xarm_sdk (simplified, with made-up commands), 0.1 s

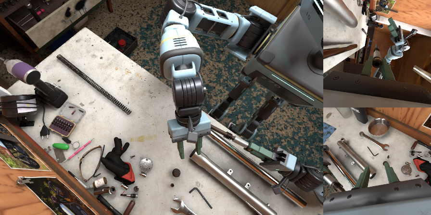R 612 -168 197, 38 49 -78, 78 -62 0, 42. L 460 -10 148, 17 -98 5, -1 5 100, 25. Camera 742 -214 779, -31 -18 -94, -61 79 5
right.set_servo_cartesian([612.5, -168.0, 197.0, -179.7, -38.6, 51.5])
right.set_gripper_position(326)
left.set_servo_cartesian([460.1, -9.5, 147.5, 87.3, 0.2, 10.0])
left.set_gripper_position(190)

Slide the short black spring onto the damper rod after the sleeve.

right.set_servo_cartesian([641.1, -155.9, 171.8, -180.8, -40.1, 36.4])
left.set_servo_cartesian([439.7, 36.9, 145.2, 86.8, 0.2, 9.9])
left.set_gripper_position(0)
